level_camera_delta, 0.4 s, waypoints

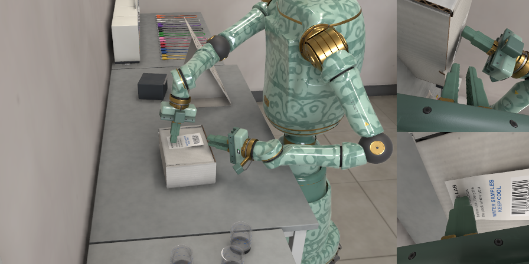R -77 762 1227, -16 98 -12, 97 18 17, 0. L 49 750 1198, -86 9 50, -12 -99 -3, 12. Base. Camera 856, 0 51 86, 100 -1 0

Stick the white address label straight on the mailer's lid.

R536496506500500499501 L506478428500500500500 B500500500
